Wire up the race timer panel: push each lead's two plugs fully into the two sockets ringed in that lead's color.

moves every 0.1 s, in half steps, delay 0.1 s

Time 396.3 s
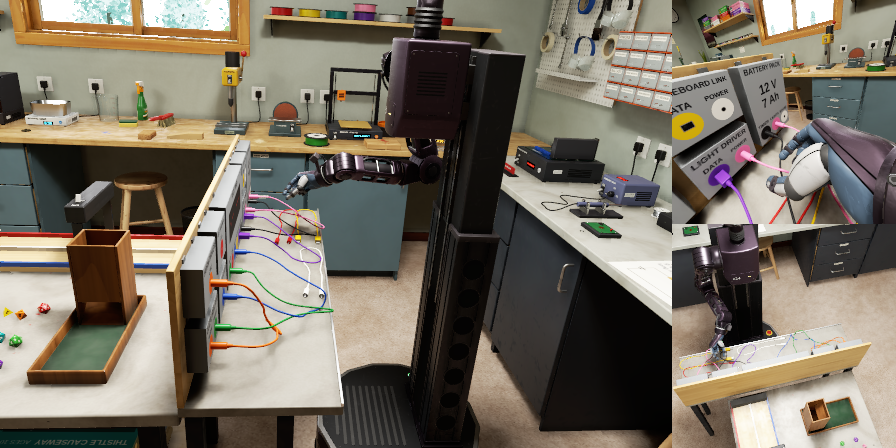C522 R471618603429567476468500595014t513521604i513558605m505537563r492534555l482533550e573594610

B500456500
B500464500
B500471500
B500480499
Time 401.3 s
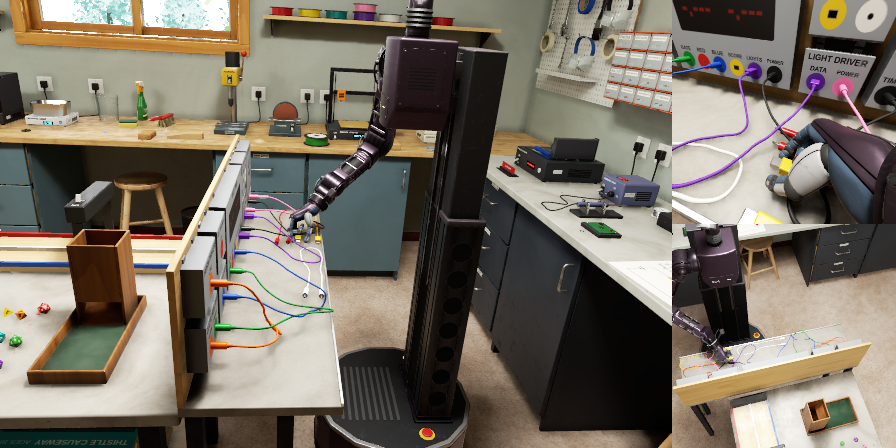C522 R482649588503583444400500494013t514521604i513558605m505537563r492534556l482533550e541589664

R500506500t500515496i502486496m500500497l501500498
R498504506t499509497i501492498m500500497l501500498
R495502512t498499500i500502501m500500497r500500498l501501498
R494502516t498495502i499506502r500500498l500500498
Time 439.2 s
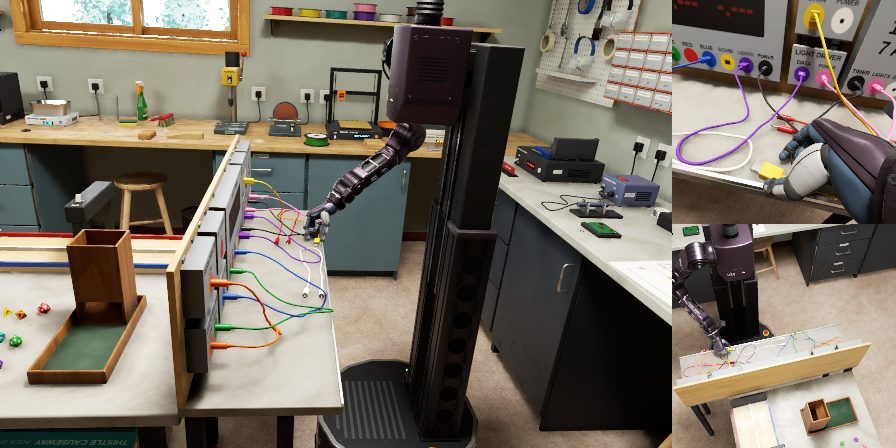C522 R493648590496585447401502511017t514518605i513557605m505537562r491534555l482533550e564578646

R500500500502502504500t497520494
R497498500t497518494
R492498501t497516494
R487498499t497515495
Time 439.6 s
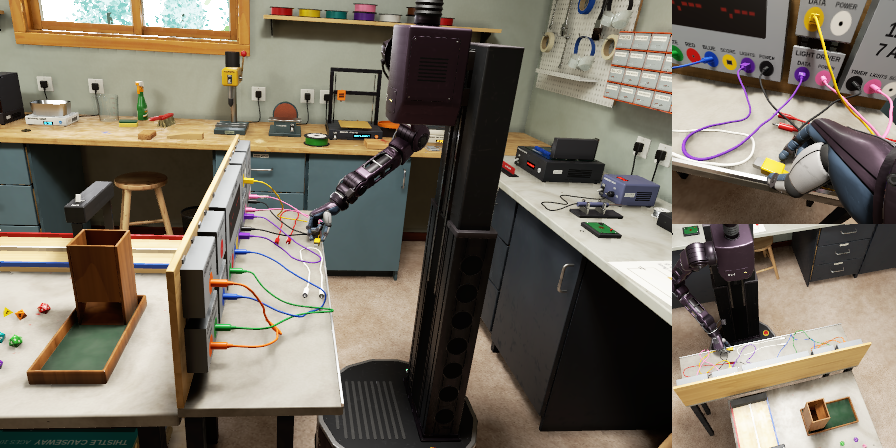C522 R495648589495585447401501511010t513524605i513557605m505537562r491534555l482533550e567578645

R483500498t498514495
R480500498t498514495
R480502498
R481504497
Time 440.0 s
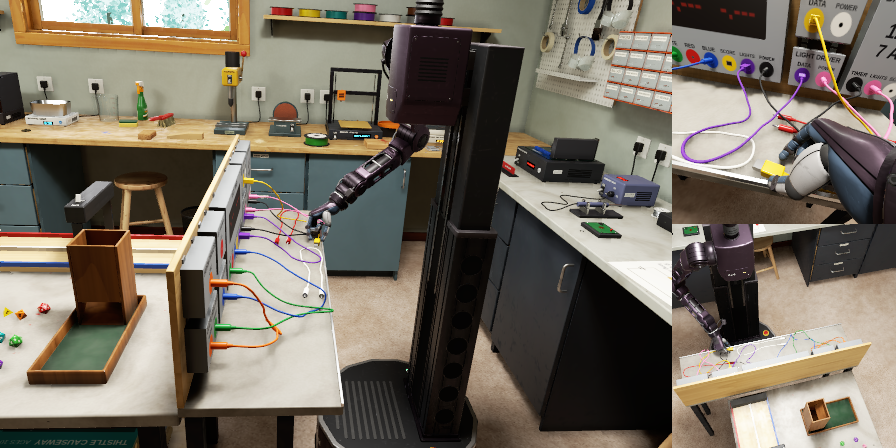C522 R494647589495585447401501511013t511521605i513557605m505537562r491534555l482533550e566578645

R483506498
R484510497
R486514498t501521494
R487516497t502523494
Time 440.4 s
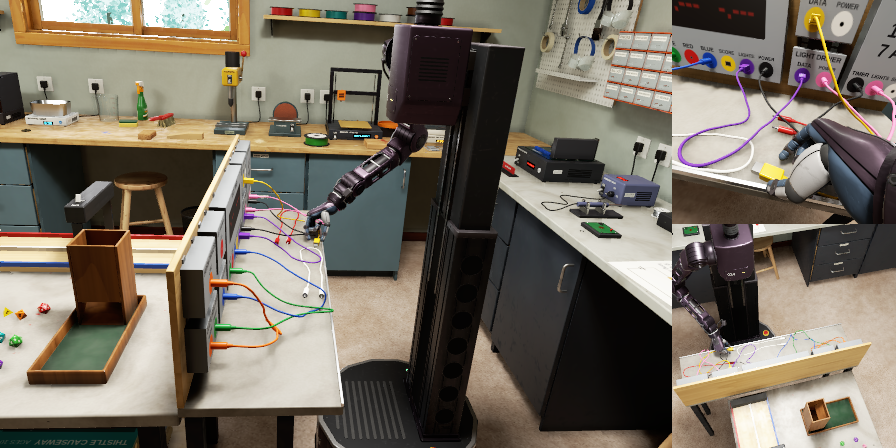C522 R493647589495585447401501511018t510517605i513557605m505537562r491534555l482533550e565579645

R487516497t502524494
Rt501525493
Rt501526493
Rt501527493
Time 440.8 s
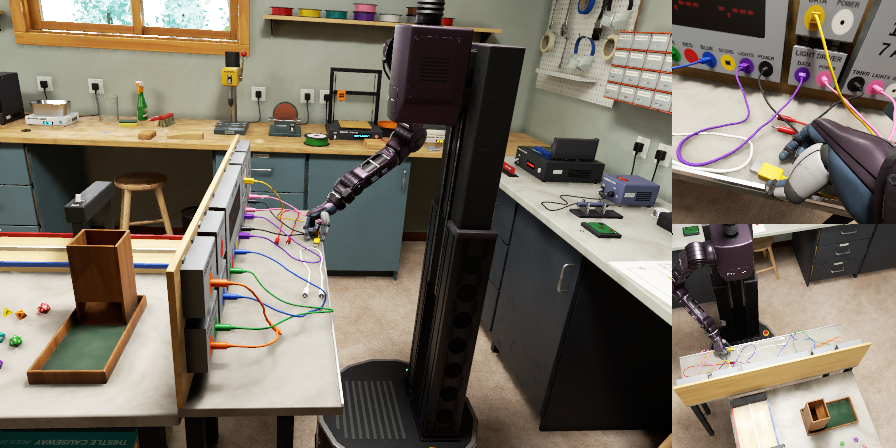C522 R493648589496585447401502511018t512517605i513557605m505537562r491534555l482533550e564579646

Rt501528492
R490514496t501529492
R497510497
R501506499t501529492
R501502499
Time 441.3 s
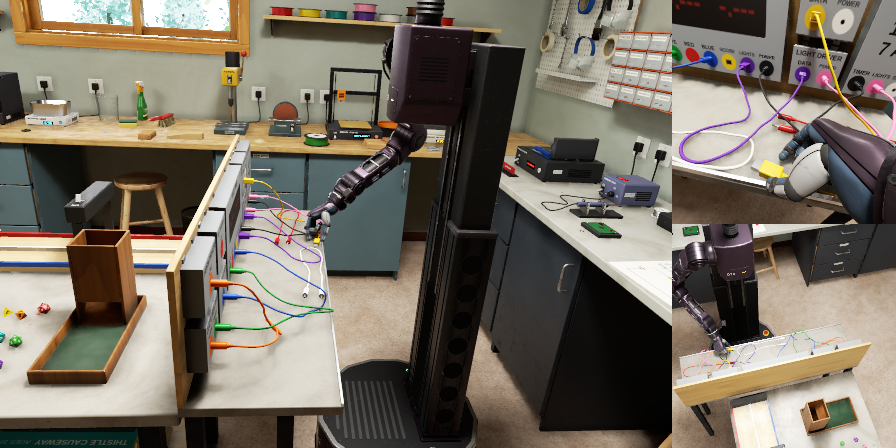C522 R494648589496585447401502511014t513521605i513557605m505537562r491534555l482533550e564578646

R500498497
R497494497
R491494498t501520492
Rt502518493
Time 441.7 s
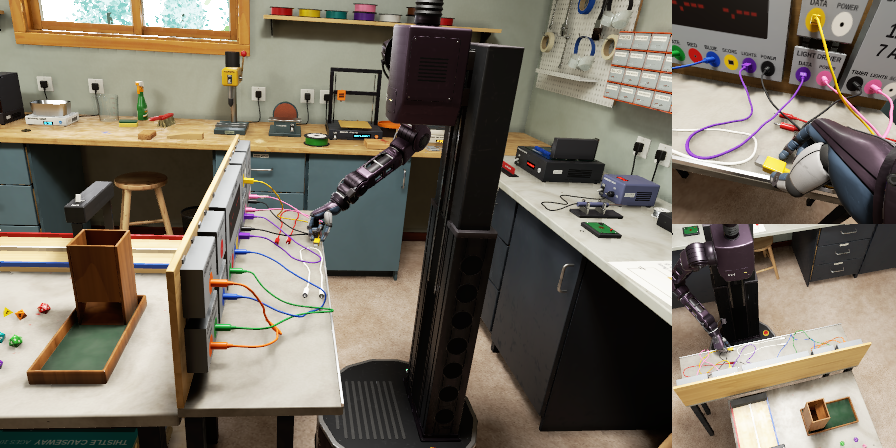C522 R496647589495585448401501511007t511527604i513557605m505537562r491534555l482533550e567578645

R486496498t503517493
R483496498t504516493
R481498497t504515494
R479498497t505516494
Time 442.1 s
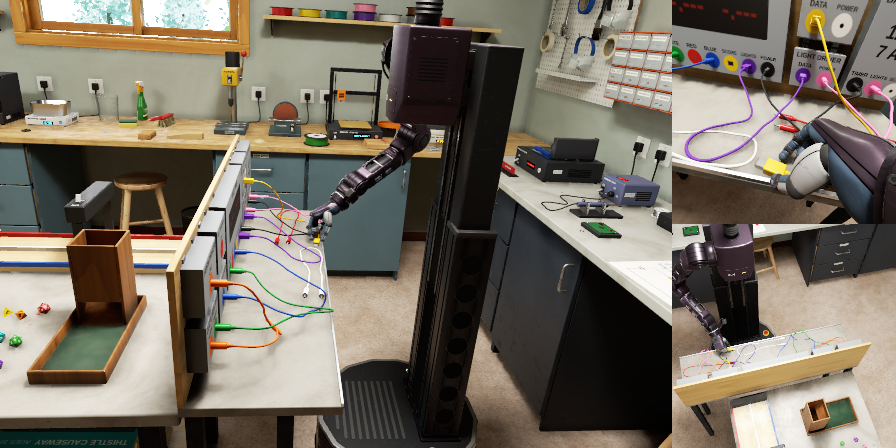C522 R495647588495585448401501511010t509525604i513557605m505537562r491534555l482533550e567578645

R480498496t506516494
R480500496
R480500496t508519495
Rt508520495
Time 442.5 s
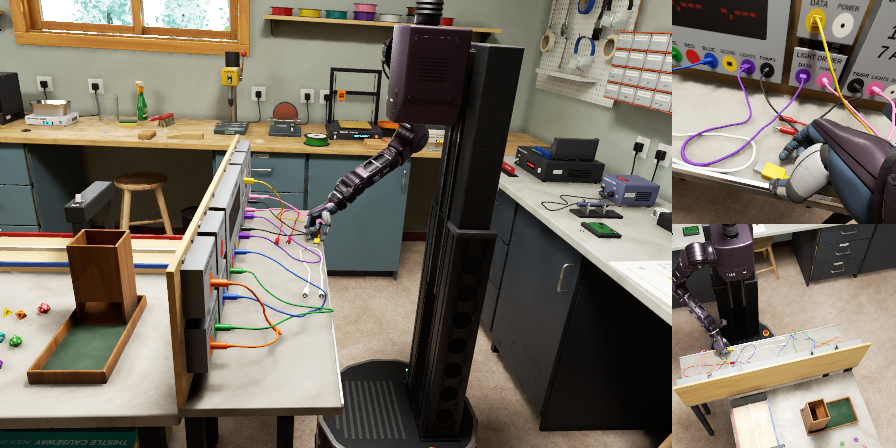C522 R494647588495585448401501511015t509520604i513557605m505537562r491534555l482533550e566579645

Rt509521495
hold
Rt510523494
R490500494t510524494
R497500495t510525494
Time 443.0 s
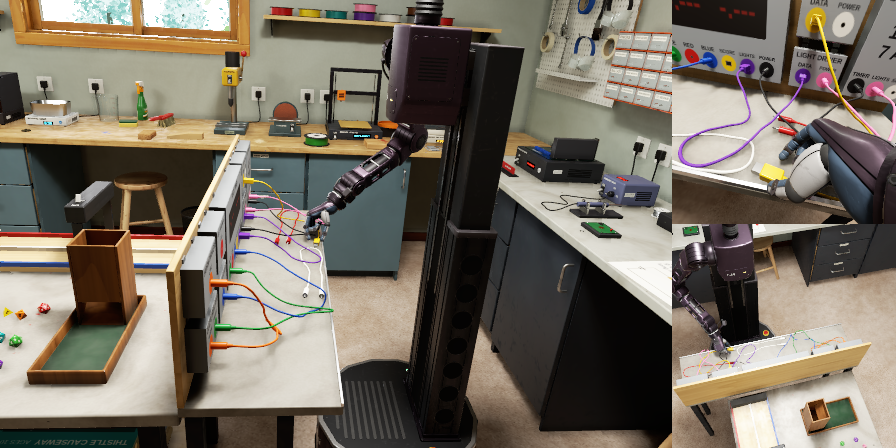C522 R493647589495585448401501511017t509518605i513557605m505537562r491534555l482533550e565579645

R503500497
R507500498t510524493
R505498497
R500496497t509518494
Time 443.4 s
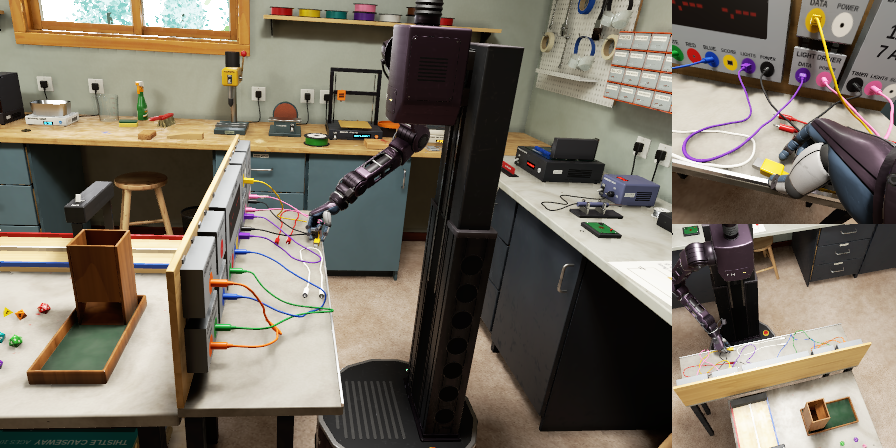C522 R495647589495585448401501511010t512525605i513557605m505537562r491534555l482533550e567578645

R494494498t508515494
Rt507513495
Rt499496501
Rt494485505
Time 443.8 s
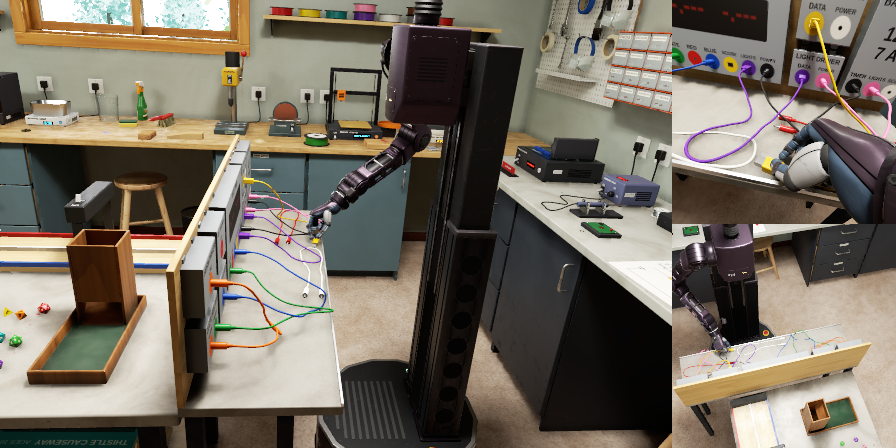C522 R495647589494585448401500512000t520540599i513557605m505537562r491534555l482533550e568578644

Rt493484504
Rt495489502
hold
hold
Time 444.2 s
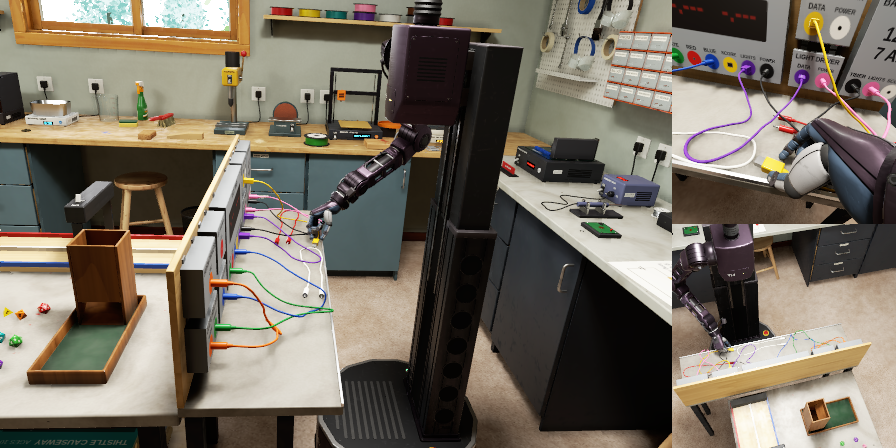C522 R495646589494585448401500512010t514524604i513557605m505537562r491534555l482533550e568578644

R497500497
R494502495
R491502495
R490502496
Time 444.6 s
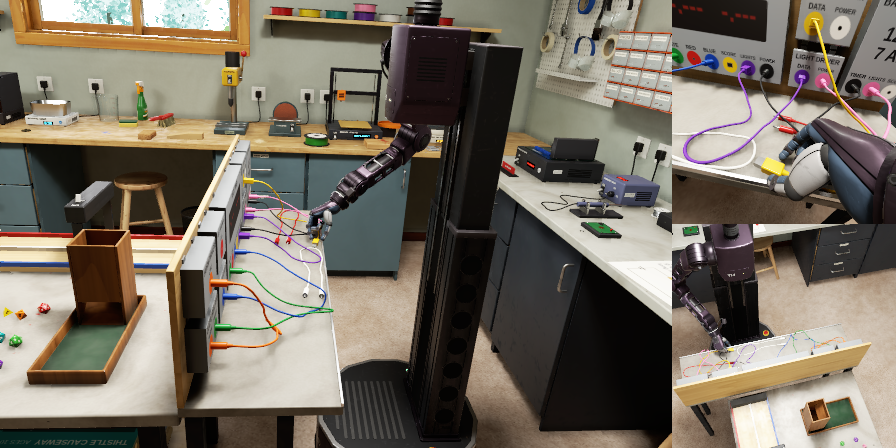C522 R495647589494585448401500512012t513522604i513557605m505537562r491534555l482533550e568578644

R490500496
R488500495
R491502495
R493504496
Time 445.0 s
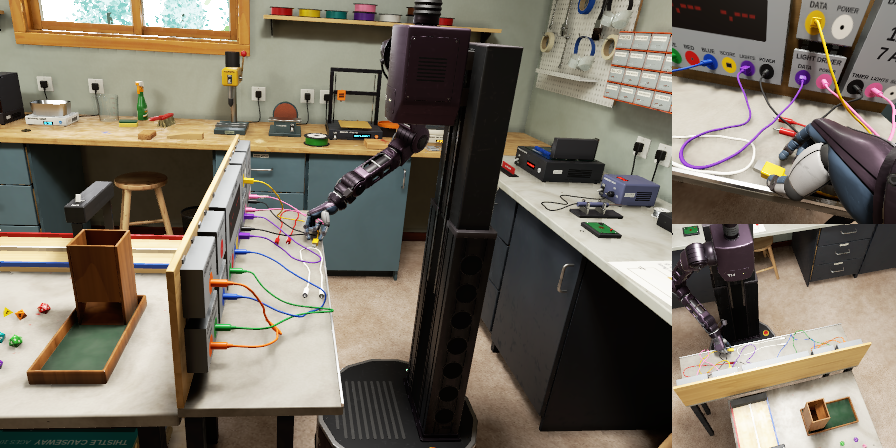C522 R493647588494585448401500512012t513522604i513557605m505537562r491534555l482533550e566579644

R493506496
R494508498
R494510498
R496512499
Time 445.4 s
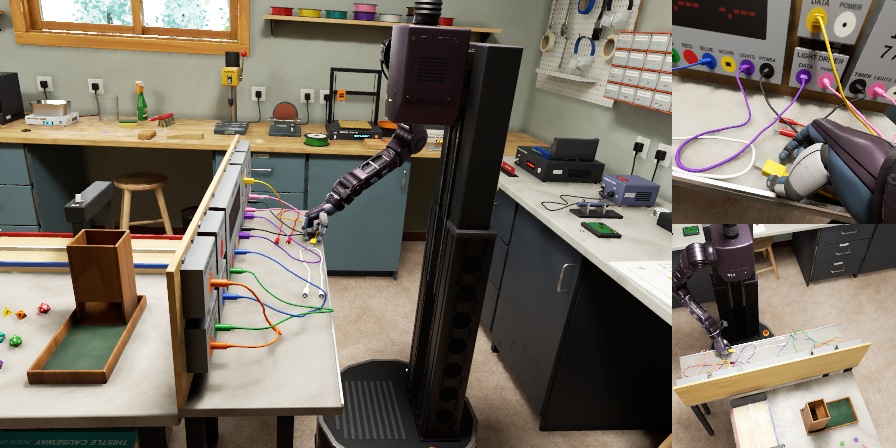C522 R492648588494585448401500512013t513522604i513557605m505537562r491534555l482533550e565580643

R499508499
hold
Rt499503500i500497500
Rt500509498i501492498m500500498r500500499l500501498
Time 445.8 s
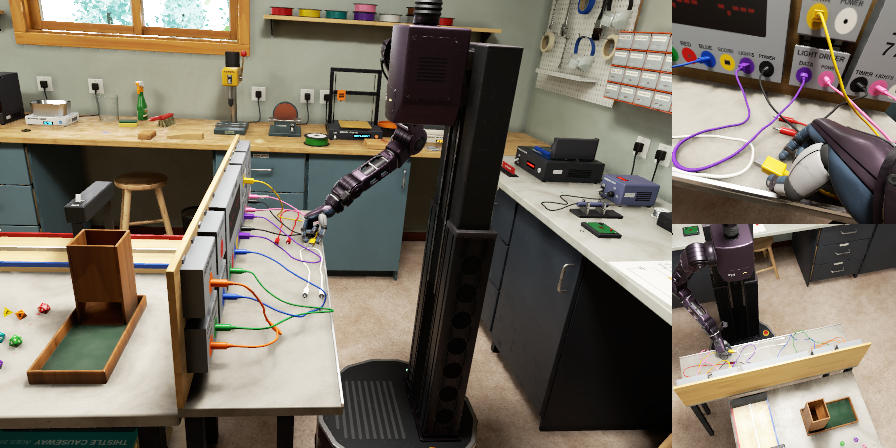C522 R491649588494585447401500512013t514522604i513557605m505537562r491534555l482533550e564580643

Rt501514496i502486496m500500497r500500498l501500498
Rt500514496i501488496l501500498
R503504497i501490497m500500497r500500498l501500498
Rr500500498
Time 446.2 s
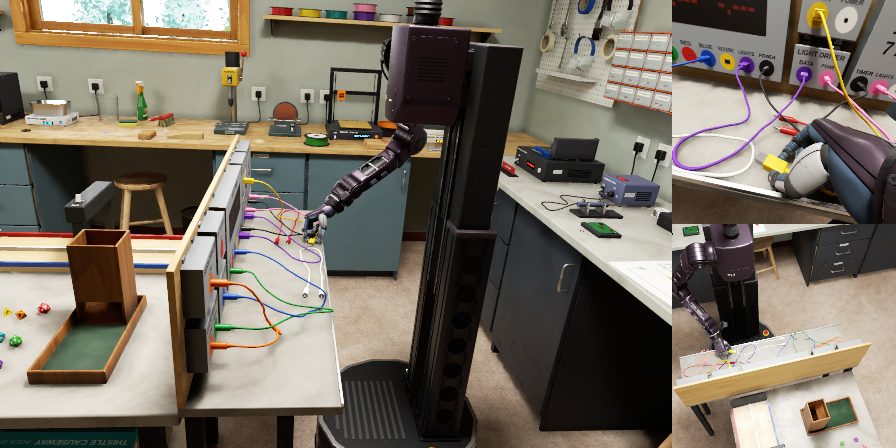C522 R491649588494585448401500512005t514527603i513552604m505537560r492534553l482533548e564580643

R504504498t500511497i502490497m500500497r500500498l500500498
Ri502489497r500500498l500500498
Rt500511497m500500497r500500498
R501498499
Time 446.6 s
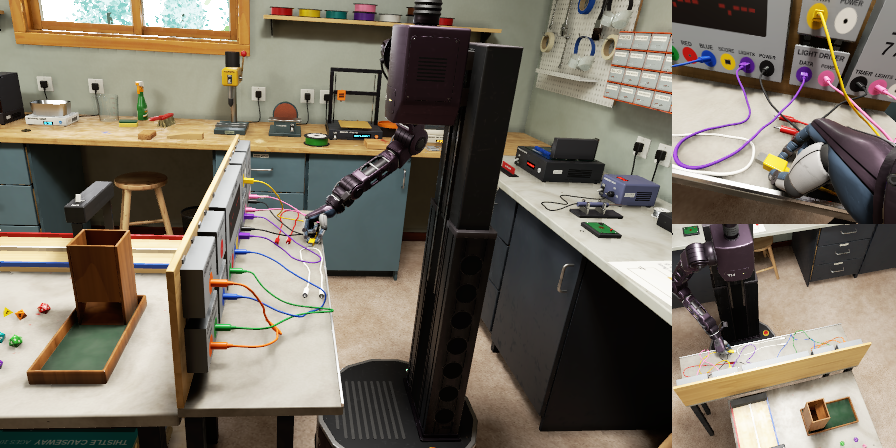C522 R492649588494585448401500512004t514528603i514553605m505537557r492534551l482533546e565580642

R500488497501502499500i501488496m501500498r500500498l500501498
R497472500500508500500t500509497i501489497m501500498e512494505
R496454502500516500500t500505499i500494499r500501498
R496446504500524500500t500504499i500495499m500501499l500501499
